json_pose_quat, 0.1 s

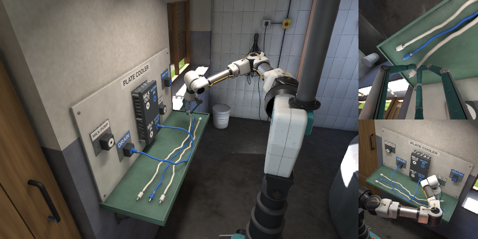R 552 -486 82, 20 -29 -93, 80 60 -2, 3, tips 0 -13 198, 3 4 200, -2 5 195. Base. Camera 99 709 782, 35 -79 -50, -92 -38 -4
{"arm": {"position": [0.552, -0.486, 0.082], "rotation": [0.159, 0.438, 0.880, -0.088], "gripper": 0.003, "thumb": [0.000, -0.013, 0.198], "index": [0.003, 0.004, 0.200], "middle": [-0.002, 0.005, 0.195]}, "base": [0.000, 0.000, 0.000]}

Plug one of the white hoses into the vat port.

{"arm": {"position": [0.549, -0.469, 0.098], "rotation": [0.163, 0.296, 0.940, -0.055], "gripper": 0.059, "thumb": [0.000, 0.021, 0.182], "index": [-0.038, -0.022, 0.171], "middle": [0.029, -0.017, 0.175]}}
